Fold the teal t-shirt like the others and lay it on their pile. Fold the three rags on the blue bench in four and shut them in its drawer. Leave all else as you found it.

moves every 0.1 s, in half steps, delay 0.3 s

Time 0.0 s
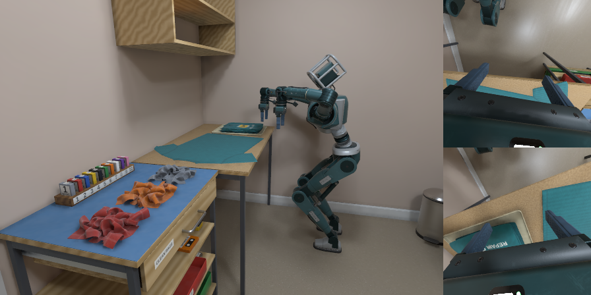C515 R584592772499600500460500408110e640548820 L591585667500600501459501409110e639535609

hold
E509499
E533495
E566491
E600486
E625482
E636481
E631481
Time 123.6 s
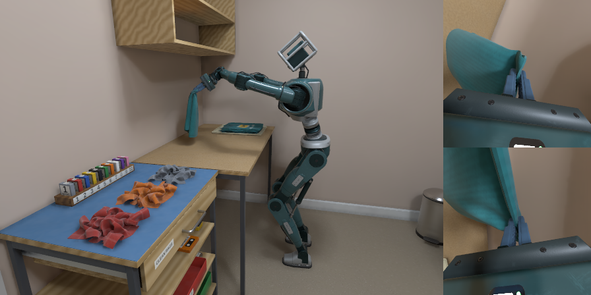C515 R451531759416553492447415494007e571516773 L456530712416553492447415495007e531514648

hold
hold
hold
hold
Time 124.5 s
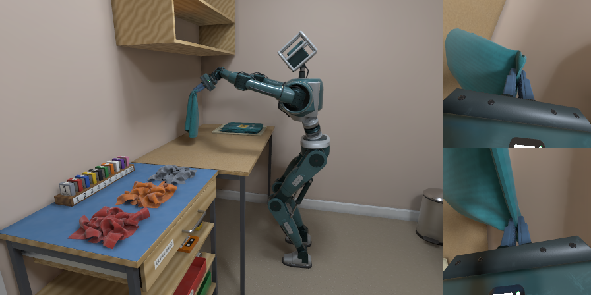C515 R451531759416553492447415494007e571516773 L456530712416553492447415495007e531514648

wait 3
R500500500e494520502
Re492530502
R501502504499500498500e494532500
R501500502e495528497
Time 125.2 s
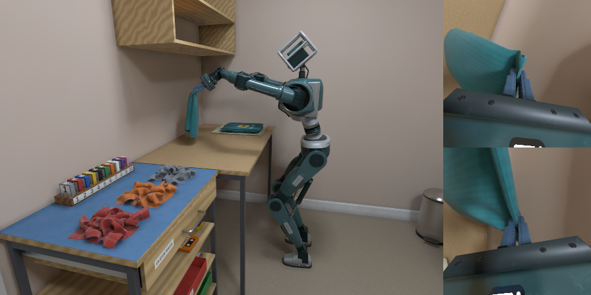C515 R451531759416553492447415494007e571516773 L456530712416553492447415495007e531514648

Re494528495
R500502500e494530495
Re491532492
Re493526492
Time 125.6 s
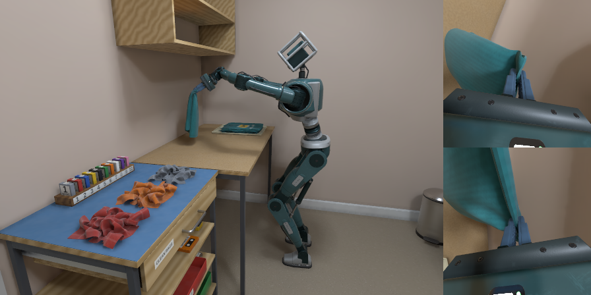C515 R451530759416553491447415494007e569522773 L456530712416553492447415495007e531514648

R500500500e493524490
R500502500e491528486
Re493528485
R500502500e493526483
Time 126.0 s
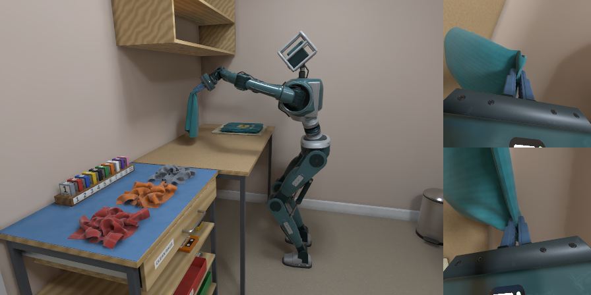C515 R451530759416553491447415494007e568528772 L456530712416553492447415495007e531514648

Re492512488
hold
R501498502500500500500
hold
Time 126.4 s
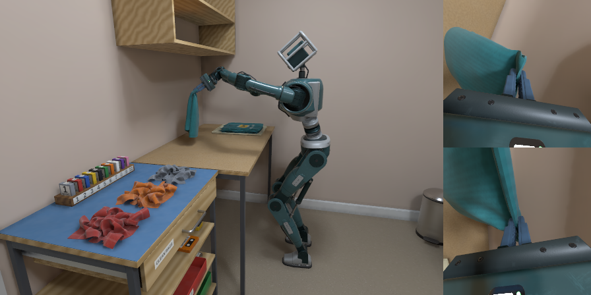C515 R451530759416553491447415494007e566533768 L456530712416553492447415495007e531514648

hold
hold
hold
hold
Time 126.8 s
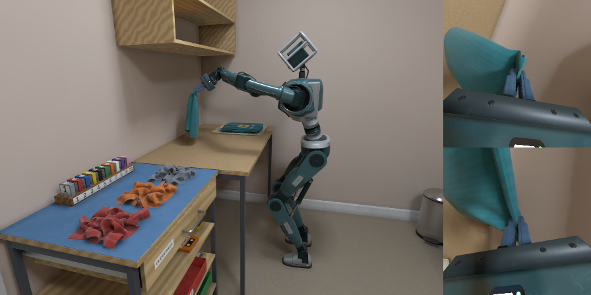C515 R451531759416553491447415495007e565534768 L456530712416553492447415495007e531514648

B500499499
B500496495
B501491488
B501485480
B502478472
B502473465
B502469460
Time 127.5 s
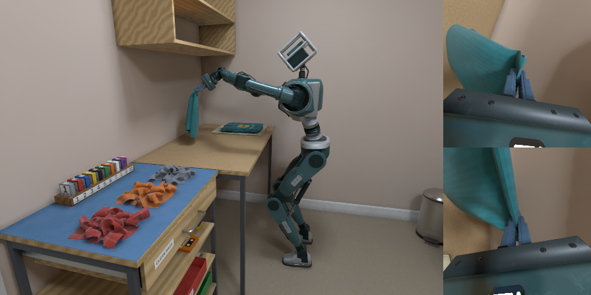C515 R453530763416553493447415495007e567534770 L457530716416553493447415495007e531514651

B501466456
B501464453
B502464452
B502465452
